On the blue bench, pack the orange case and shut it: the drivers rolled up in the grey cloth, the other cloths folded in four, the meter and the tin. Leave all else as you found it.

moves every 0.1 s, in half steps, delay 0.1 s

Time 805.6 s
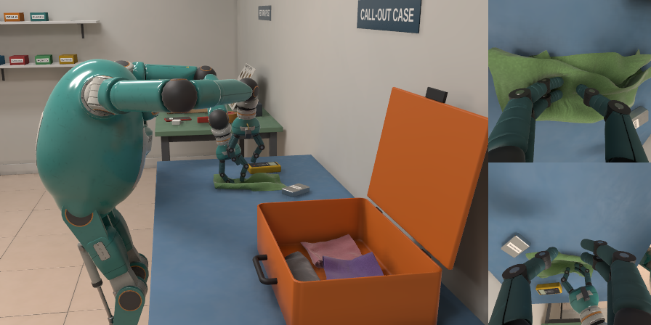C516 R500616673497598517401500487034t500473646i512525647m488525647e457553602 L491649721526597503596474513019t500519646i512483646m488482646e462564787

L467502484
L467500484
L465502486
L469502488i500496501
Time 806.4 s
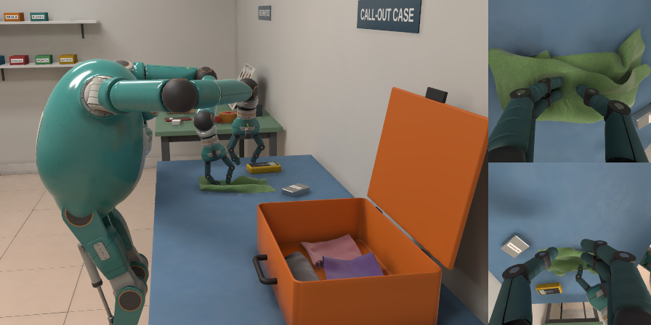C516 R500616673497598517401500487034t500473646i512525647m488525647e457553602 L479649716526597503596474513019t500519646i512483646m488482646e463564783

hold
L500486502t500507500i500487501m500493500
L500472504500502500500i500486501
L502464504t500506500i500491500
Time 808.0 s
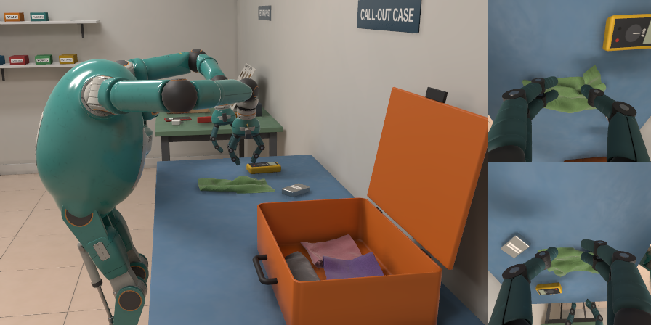C516 R500616673497598517401500487034t500473646i512525647m488525647e457554602 L484622741509599493599492513034t500526646i512474646m488475646e453549812

hold
hold
L502500498
R502502506 L504502500
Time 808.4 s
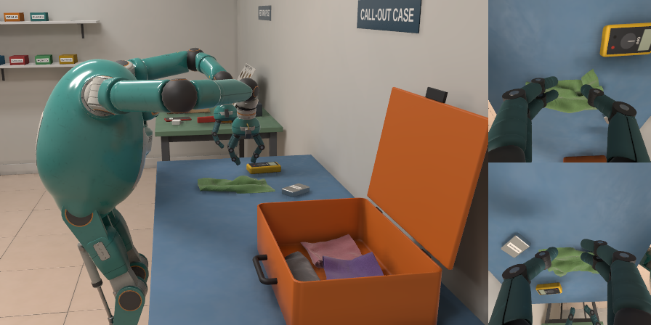C516 R500616673497598517401500487034t500473646i512525647m488525647e457553602 L484620744506599492599495513034t500526646i512474646m488475646e450548816

R514514529494500498500 L514512497502500502500
R531528554490500497500 L529524492506500502500
R540534565488500499500 L535528490506498504500
R540534567488500499500 L535528490506498504500
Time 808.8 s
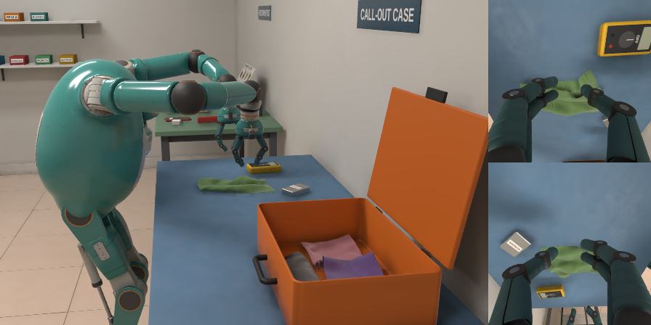C516 R505620680498599513401500487034t500473646i512525647m488525647e462556609 L489624743505600494599496513034t500526646i512474646m488475646e452550813

R536534566488500497500 L535528490506500502500
R536532566488500495500 L535528488506500502500
R538532566488500497500 L533528488506500504500
R536530562490500497500 L531526490504500504500
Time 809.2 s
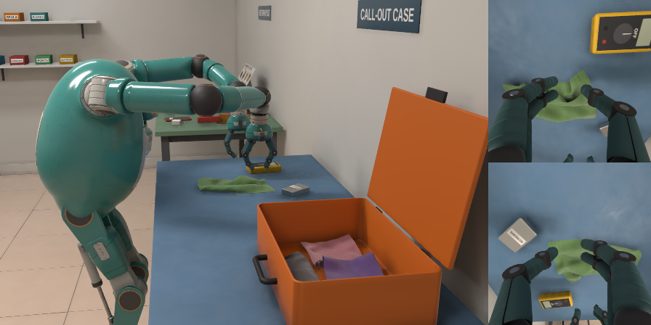C516 R513628695499600504401500487034t500473646i512525647m488525647e472560627 L496630740502600499599499513034t500526646i512474646m488475646e457554805

R520520537 L520516495
R505506512
R500500500500500498500
hold
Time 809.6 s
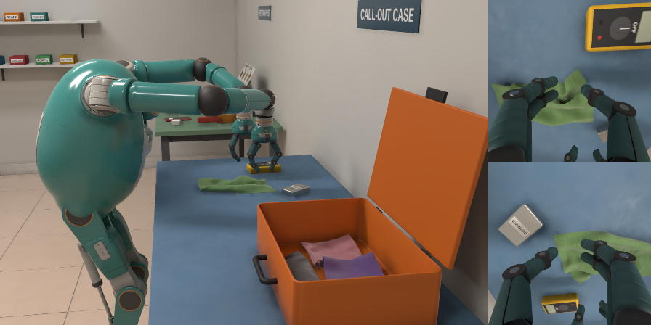C516 R517631702500600500401500487034t500473646i512525647m488525647e476563639 L500633740500600500599500513034t500526646i512474646m488475646e459557800

L500502500502496500500t500499500
L502504500502484500500t500496499i500503500m500503500
L504506496500470500500t500499500i500502500m500501500
L504508496500464500500t500495498i500503499m500503499
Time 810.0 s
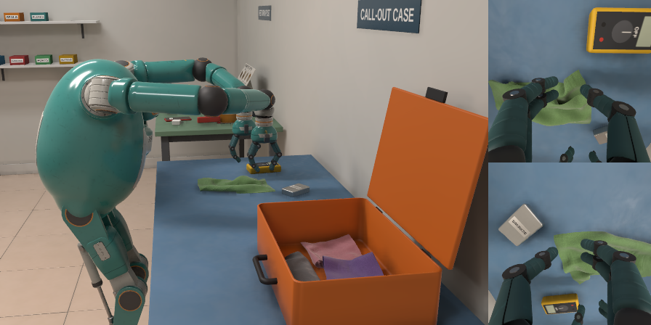C516 R517632702500600500401500486034t500473646i512525647m488525647e476563639 L500633739500600501598500521031t500524645i512476646m488476646e459557799

L504508498500464500500t500501500i500501500m500500501
L504508498500464500500m500500501
L504508498500462500500i500499501
L504508496500462500500
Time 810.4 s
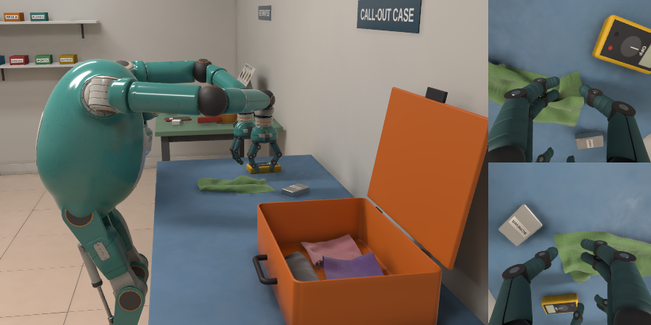C516 R517632702500600500401500487034t500473646i512525647m488525647e476563639 L501635739500600501588500548030t500524645i512477646m488477647e459558798

L504508496500464500500m500500499
L504508498500464500500
L504508498500462500500
L504508496500464500500
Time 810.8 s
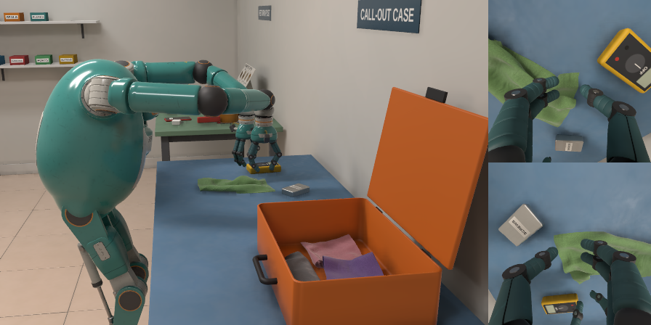C516 R517632702500600500401500487034t500473646i512525647m488525647e476563639 L502637738500600501571500571031t500524645i512476647m488477646e460559797

L504508496500464500500
L504508498500464500500
L504508498500464500500
L504508496500462500500e502498494
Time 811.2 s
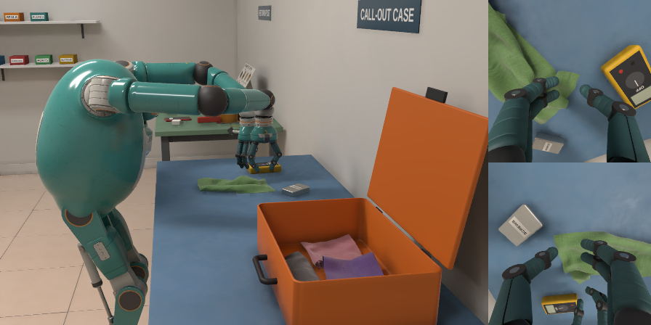C516 R517632702500600500401500487034t500473646i512525647m488525647e476563639 L503638738499600501549500587031t500524645i512476647m488477646e460560795

L504508496500462500500e502498492
L504508496500464500500e500502494
L504508498500464500500
L504510498500464500500
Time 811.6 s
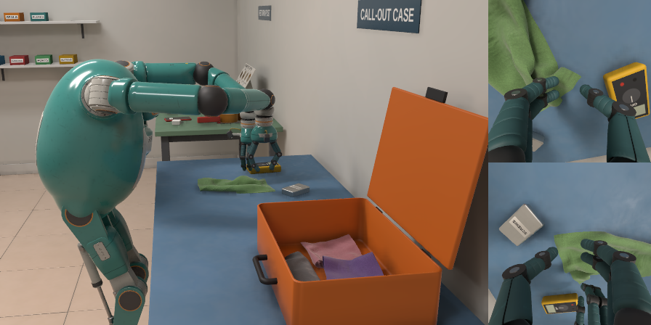C516 R517631702500600500401500487034t500473646i512525647m488525647e476563639 L504640737499600501522500598031t500524645i512476647m488477646e461560794

L504510498500466500500
L502518496500480500500
L500528494500494498500
L502532494
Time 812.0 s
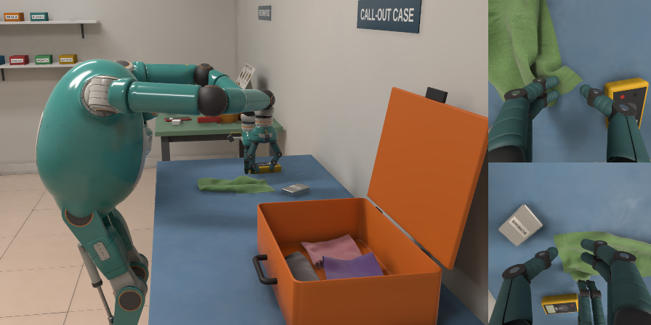C516 R517632702500600500401500487034t500473646i512525647m488525647e476563639 L504644736499600501502499600031t500524645i512476647m488477646e461562792

L502528494500500500500
L500518496
hold
L500500500
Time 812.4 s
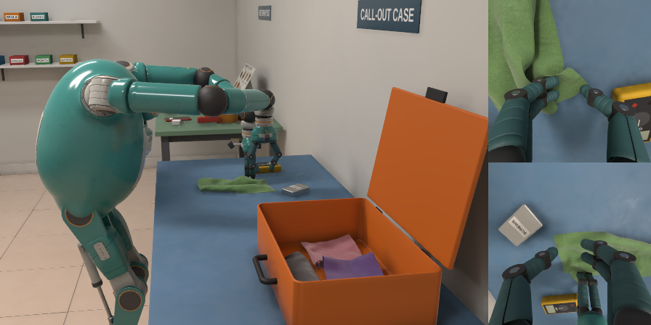C516 R517631702500600500401500486034t500473646i512525647m488525647e476563639 L505649735499600501502499600031t500524645i512476647m488477646e461566790

hold
L500502500
L502508500
L502512502
L502510502
L500508500
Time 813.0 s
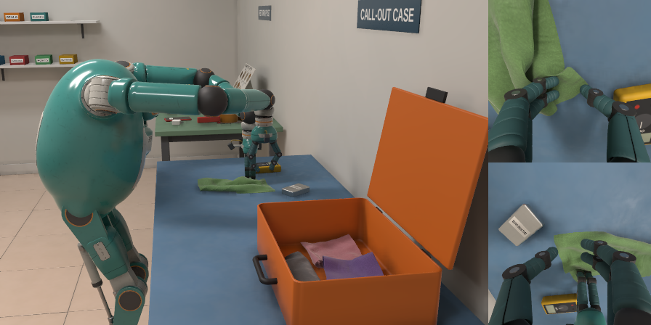C516 R517632702500600500401500487034t500473646i512525647m488525647e476563639 L505650735499600501502499600031t500524645i512476647m488477646e461566790

L500508500
hold
Lm500499501
hold
Lt500500501
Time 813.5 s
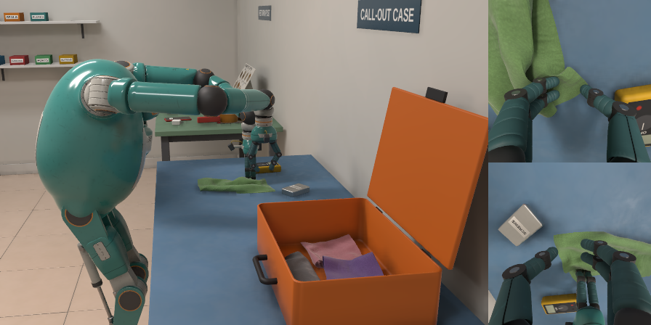C516 R516632702500600500401500487034t500473646i512525647m488525647e476563639 L505650735500600500502500600030t500525645i512477646m488477646e461567790

hold
L500506502
Lm500498501
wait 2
Lt500495500i500505500m500504500
L500506500m500505500
Lt500494500i500505500
Lt500495500i500505500m500505500
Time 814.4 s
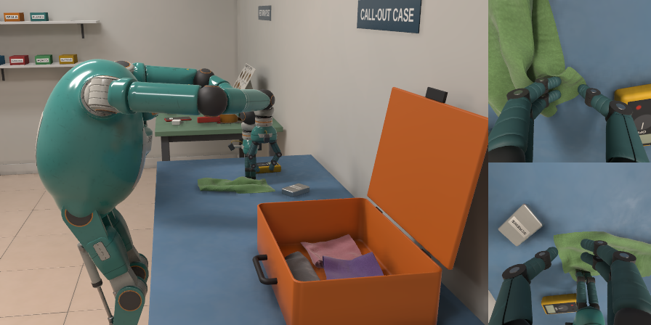C516 R516632702500600500401500487034t500473646i512525647m488525647e476563639 L505650735500600501502500600023t500520646i512480647m488480646e461567790

Lt500495500i500505500m500504500
Lt500495500i500505500m500504500
Lt500495500i500505500m500504500
Lt500495500i500505500m500504500
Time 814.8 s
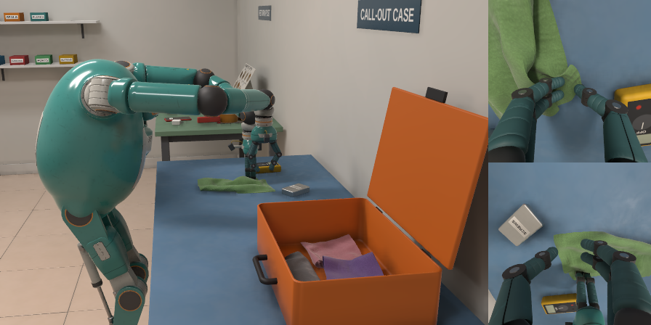C516 R517631702500600500401500487034t500473646i512525647m488525647e476563639 L505650735500600501502499600013t500515645i512485647m488484646e461567790

Lt500495500i500505500m500504500
Lt500495500i500505500m500504500
Lt500495500i500505500m500504500
L498508502t500495500i500505500m500504500
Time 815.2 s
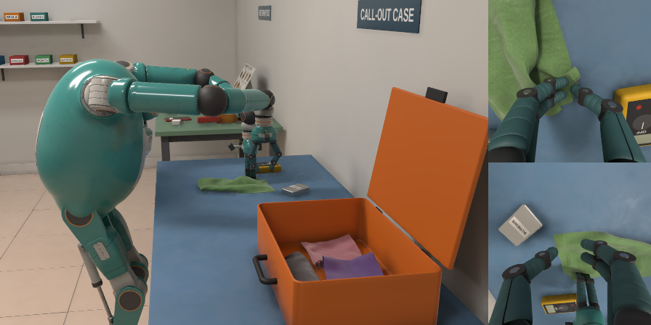C516 R517631702500600500401500487034t500473646i512525647m488525647e476563639 L505650735500600501502499600002t500509645i512491647m488489646e461567790

Lt500495500i500505500m500504501
Lt500495500i500505500
L498506500t500501500i500506500m500502500
Lt500494497i500504498m500505498
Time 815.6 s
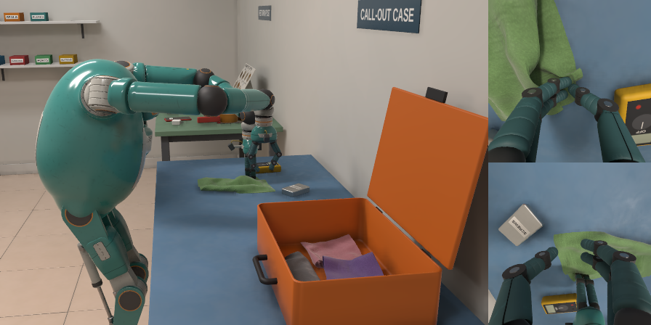C516 R516631702500600500401500487034t500473646i512525647m488525647e476563639 L505650735500600500502500600000t500506646i512496647m488490647e461567790

Lt500486493i500510495m500511495
Lt500478489i500514492m500517493
Lt500478488i500514492m500518492
hold
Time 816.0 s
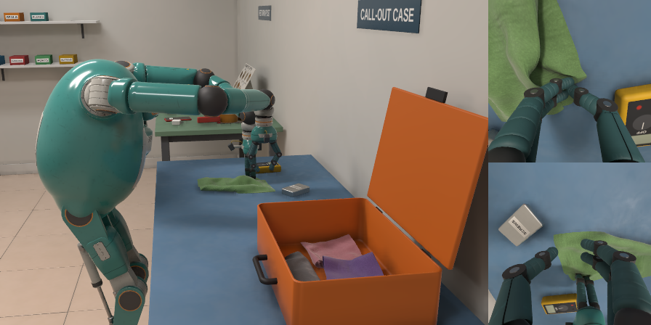C516 R517631702500600500401500487034t500473646i512525647m488525647e476563639 L505650735500600500502500600000t500503645i512499646m488491647e461567790

hold
L500508502
hold
hold
hold
hold
L498506502
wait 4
L500508502
hold
hold
hold
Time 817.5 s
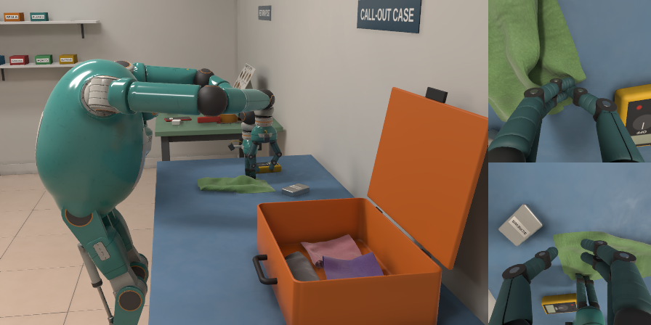C516 R516631702500600500401500487034t500473646i512525647m488525647e476563639 L505650735500600500502500600000t500502644i512499645m488491647e461567790

hold
L500496504500504500500
L498490506500508500500
L498484506500508500500
L496480504500508502500
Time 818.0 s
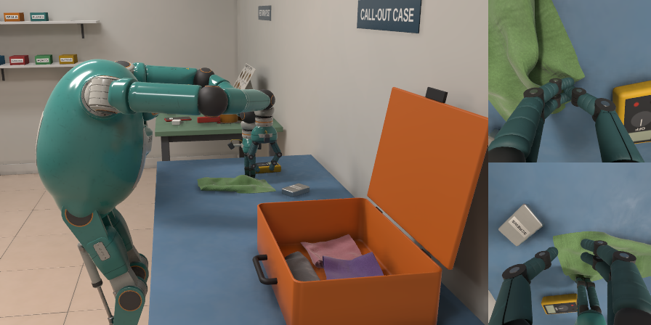C516 R517632702500600500401500486034t500473646i512525647m488525647e476563639 L505649736500600500506500600000t500500643i512499646m488498644e461566791

L496480504500510502500
L498482504500512500500t500484490
L499484510500518500500
L499486518500526500500
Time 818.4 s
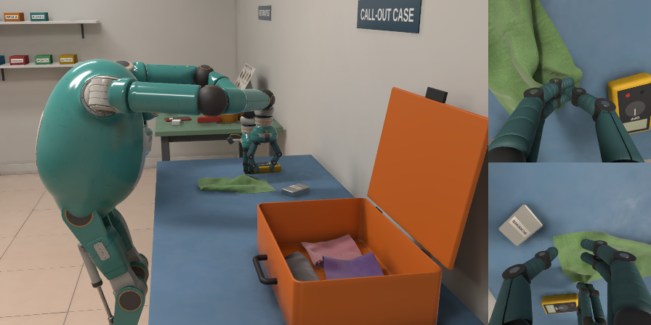C516 R517631702500600500401500487034t500473646i512525647m488525647e476563639 L504645737500600500515500599000t500500643i512499646m488498644e461563793

L499488520500530500500t500496498i500505498m500502500
L501488520500530500500
L501488520500530500500t500497498i500505498m500502499
L499490520500532500500t500499499i500502499m500499500
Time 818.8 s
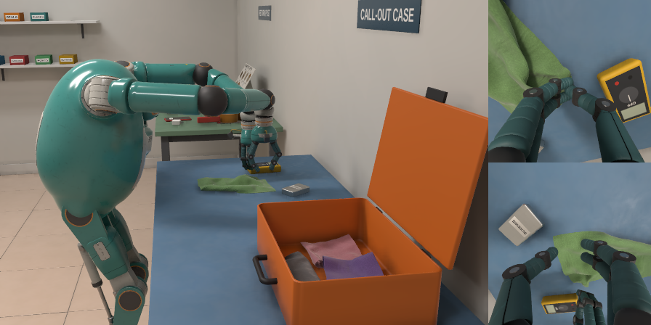C516 R517631702500600500401500487034t500473646i512525647m488525647e476563639 L504642741500600500536500593000t500501644i512497646m488497646e460561797

L499490520500532500500t500502500i500500499m500498501
L499490518500528500500t500503500i500499500m500496501
L499492512500516502500t500502500m500497501
Lt500501500m500498500
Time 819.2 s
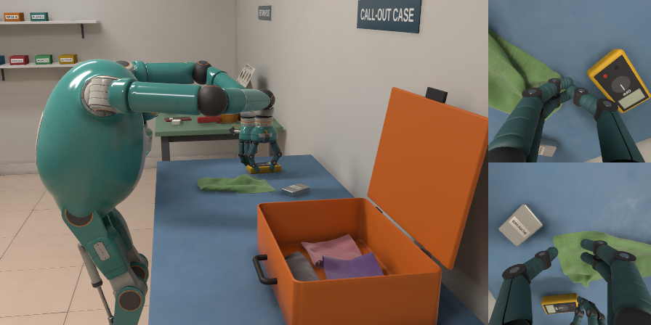C516 R517631702500600500401500487034t500473646i512525647m488525647e476563639 L504639745500600500556500583000t500503644i512497646m488496646e459560801

hold
hold
L498498500500514498500t500503500i500498500m500496501
L496494500500528498500t500512502i500489502m500488502
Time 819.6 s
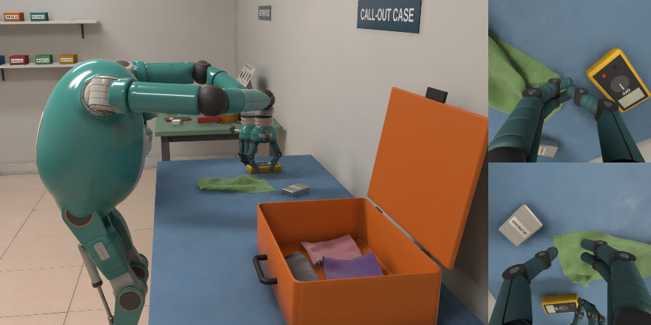C516 R517631702500600500401500487034t500473646i512525647m488525647e476563639 L504639746499600500557500582000t500503644i512497646m488496645e459560801

L496492500500532500500t500522502i500479502m500479502
L496492500500532500500t500523501i500478501m500480501
L496492500500530500500t500515500
L494492502500530500500
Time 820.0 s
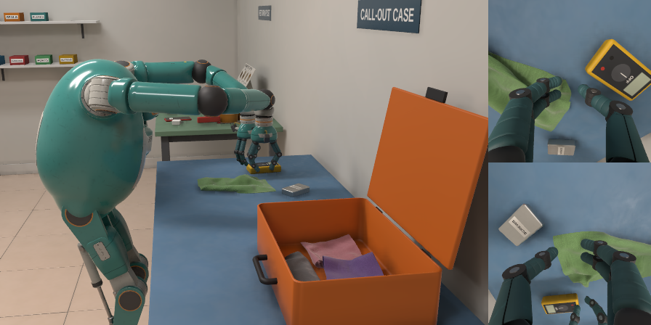C516 R517631702500600500401500487034t500473646i512525647m488525647e476563639 L503637746500600500575500566030t500524646i512478647m488477647e458559802

L494492502500532500500m500498500
L496492500500532500500i500500499
L496492500500530500500
L494492500500530500500t500499500m500501500
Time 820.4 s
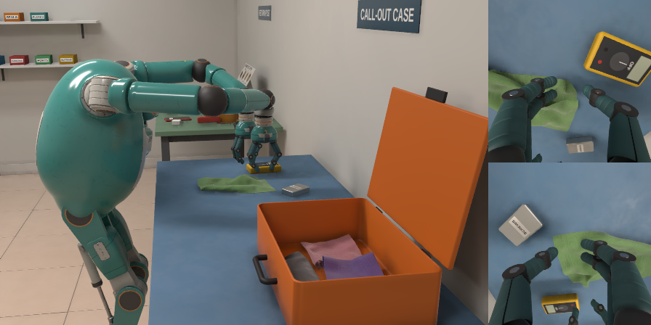C516 R517631702500600500401500487034t500473646i512525647m488525647e476563639 L502635746500600500589500546038t500528645i512473647m488473647e458558803

L494492502500532500500
L496492502500532500500
L496492500500530500500
L494492500500528500500
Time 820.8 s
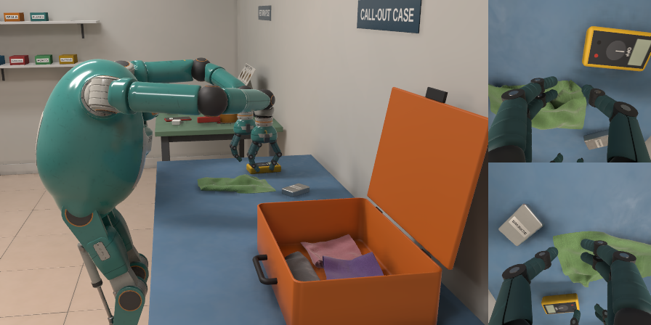C516 R517631702500600500401500487034t500473646i512525647m488525647e476563639 L501634746500600500597500524036t500527645i512474646m488474647e457557804

L496494500500518500500
hold
hold
hold
R502520506t500498500i500502500m500502500 L499520480t500501500i500499500m500499499
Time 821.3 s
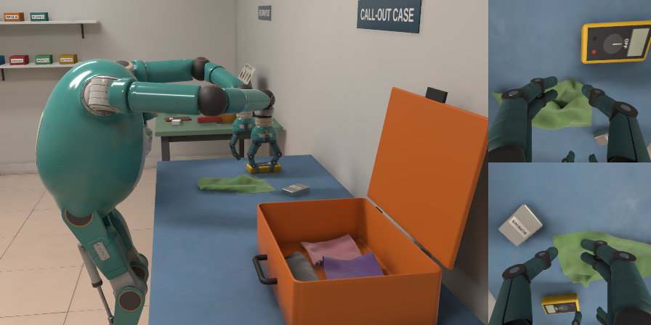C516 R517632702500600500401500487034t500473646i512525647m488525647e476563639 L500633746500600500599500513036t500527645i512474646m488474647e457557805

R505542512 L500538462
R507552514 L499546456m500499500
R507548514500502500500 L501540458
R501540510 L500536474500500500500
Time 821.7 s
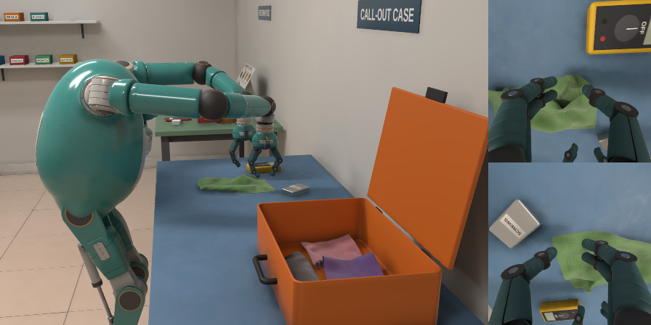C516 R518639704500600500401500487038t500472646i512526647m488526647e476567642 L500639739500600500599500513038t500528645i512473646m488473646e459561799

R500534504 L498534492
R500532500 L500532500
R500530500 L500530500
R500518500 L500518500
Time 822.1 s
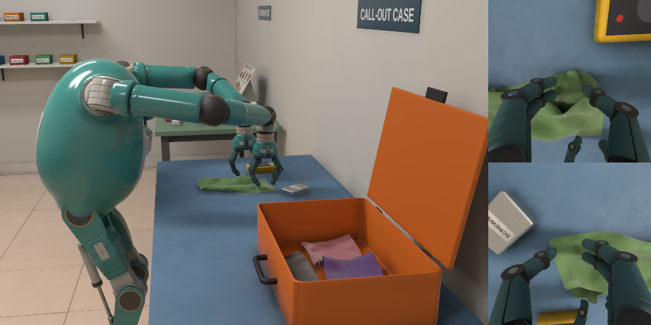C516 R518647705500600500401500487038t500472646i512527647m488527647e476572645 L500647736500600500599500513038t500528645i512473646m488473647e460566795

hold
R500500500
hold
R500502500 L500502500
R498506500 L500506502
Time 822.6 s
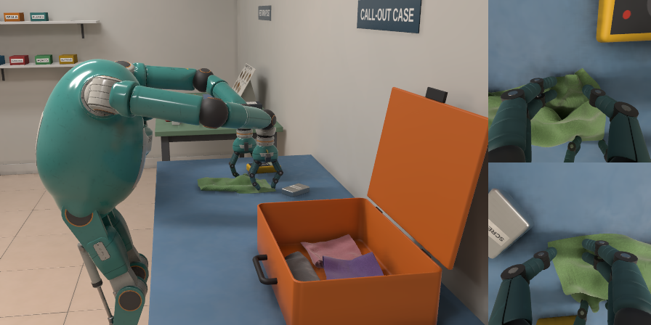C516 R518649705500600500401500487038t500472646i512527647m488527647e476573645 L500649736500600500599500513038t500528645i512473646m488473647e460567795

R496510500 L500510504
R498510500 L500510502
R500506500 L500508500
R500506500 L500508500
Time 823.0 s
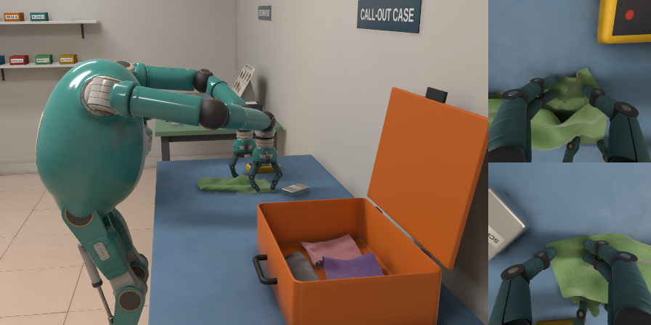C516 R517651705500600500401500487038t500472646i512527647m488527647e476574645 L500650736500600500599500513038t500528645i512473646m488473647e460568795

R500508500
hold
Ri500501500m500501500 Li500500501
Rt500501500
R502506500
R500504500i500501501 L500506502
R500504500m500501501
hold
Li500499500
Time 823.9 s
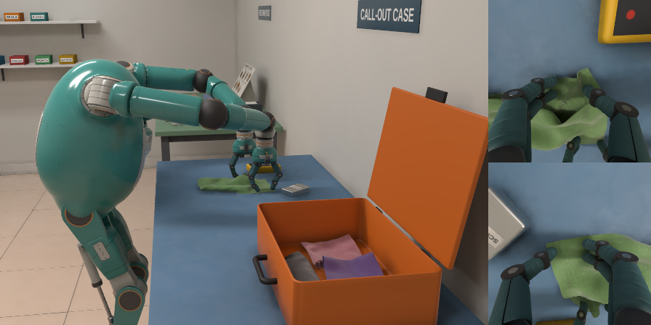C516 R517651705500600500401500487038t500472645i512527646m488527646e476574645 L500650736500600500599500513038t500528645i512474647m488473646e460568795

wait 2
Rt500505500i500495500m500495500 Lt500495500i500504500m500505500
hold
Rt500505500m500495500 Li500504500
Rt500505500i500495500m500495500 Lt500495500i500504500m500504500
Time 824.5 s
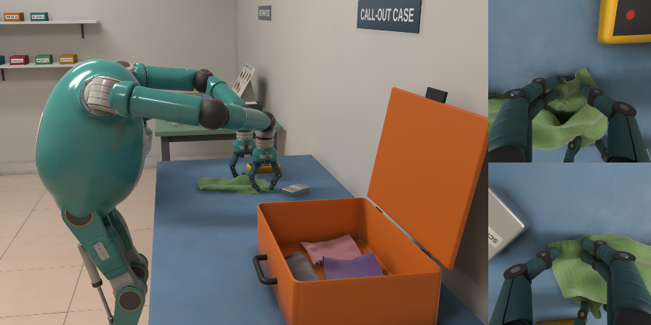C516 R517651705500600500401500487030t500476645i512523646m488523647e476574645 L500650736500600500599500513031t500525645i512476646m488477646e460568795

Rt500505500i500495500m500495500 Li500504500m500504500
Rt500505500m500495500 L500506500t500496500m500504500
R500506498t500504500i500496500m500495500 Lt500496500i500504500m500504500
Rt500504500i500496500m500495500 Lt500496500m500504500
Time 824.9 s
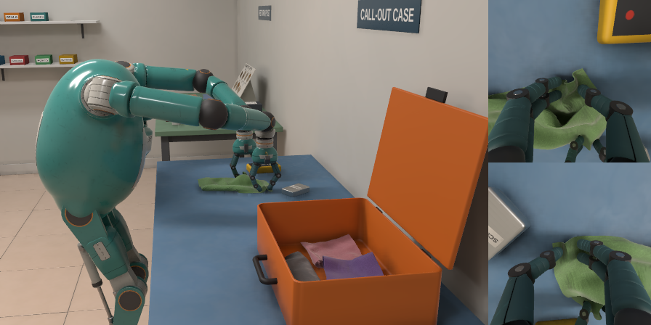C516 R517651705500600500401500487020t500482645i512519646m488518646e476574645 L500650736500600500599500513022t500520645i512480646m488481646e460568795

Rt500504500i500496500m500495500 L500508500t500496500i500504500m500504500
Rt500504500i500496500m500496500 Lt500496501m500504501
Rt500504500i500496500m500496500 Lt500496501i500503501m500504501
Rt500504500i500496500m500496500 Lt500496501i500503501m500504501
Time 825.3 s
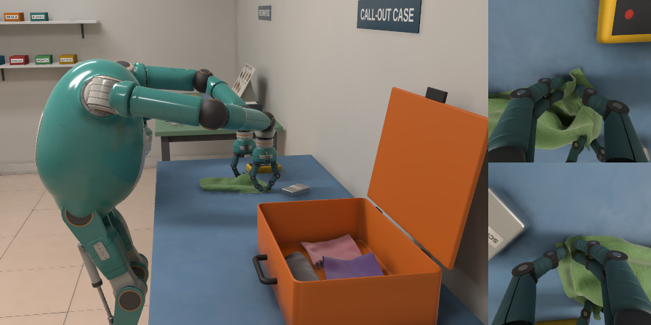C516 R517651705500600500401500487010t500486645i512514646m488513646e476574645 L500650736501600500599499513014t500516645i512484646m488485646e460568795

Rt500504500i500496500m500496500 L498508502t500495500i500504501m500505500
R502508500t500504501i500496501m500496501 L498508502t500495500i500505500m500505500
Rt500503501i500496501m500496501 Lt500495500i500505500m500506500
R500506500t500504500i500496500m500496500 Lt500495500i500505500m500505500
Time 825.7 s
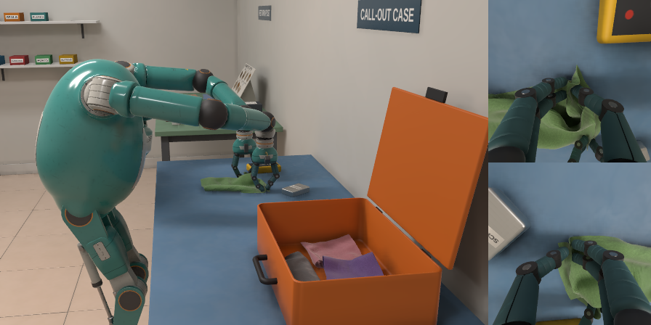C516 R517651705500600500401500487002t500491645i512511647m488509647e476574645 L500650736501600500599499513003t500510646i512489647m488490647e460568795

Rt500506500i500494500m500494500 Lt500495500i500505500m500506500
Rt500501499i500493499m500493499 Lt500499500i500506500m500506500
R500506498t500501499i500498499m500493499 L498508500t500500499i500506499m500502499
Rt500508497i500494497m500494497 L500508502i500507499
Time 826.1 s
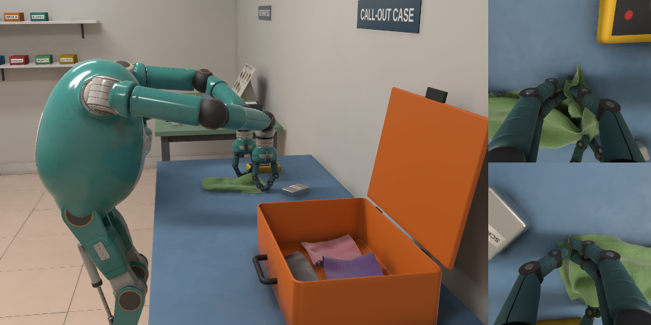C516 R517651705500600500401500487000t500490647i512509648m488506648e476574645 L500650736501600500599499513000t500510647i512492648m488492648e460568795

Rt500517493i500489495m500490495 L502506502t500496499i500503499m500504499
Rt500523488i500484492m500485491 Lt500488495i500507496m500510496
Rt500524487i500482492m500482491 Lt500481491i500512493m500516493
Lt500477487i500517491m500520490
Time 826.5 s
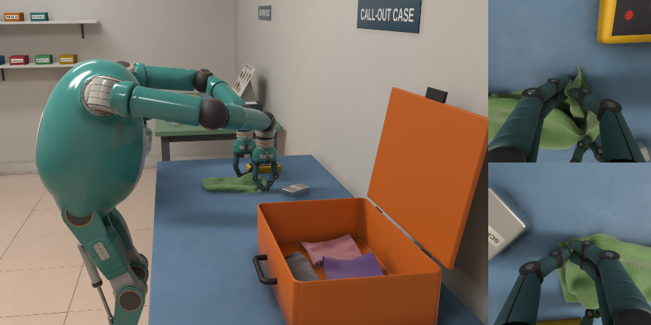C516 R517651705500600500401500487000t500493646i512506646m488505647e476574645 L500650736500600500599500513000t500509646i512495647m488493647e460568795

Ri500484492 L500506500
Lm500518491
Li500516492
R500506500 L500508500
R500508500
hold
hold
hold
hold
hold
R500506500
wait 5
L498506500
hold
hold
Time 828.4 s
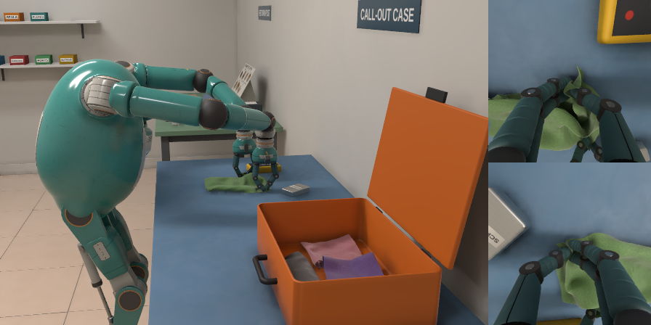C516 R517651705500600500401500487000t500493646i512506646m488505647e476574645 L500650736501600500599499513000t500508645i512495646m488494647e460568795

hold
R498498498 L500498502
R496488498 L500490504
R496480498 L502484504
R496478498 L502480502
R496482498500498502500t500522488 L500480502500500502500
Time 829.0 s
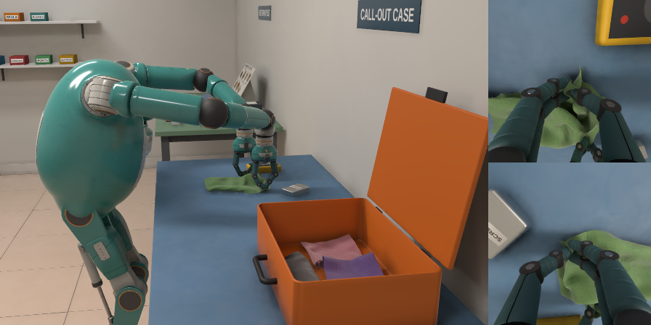C516 R517648705500600500401500487000t500493646i512506646m488505647e476572644 L500648737500600500599500513000t500508645i512495646m488495647e460566796

R496484498 L500482504
R492482494 L502482508500504502500
R487480489 L501482512500508500500
R485480487 L501480514500510500500
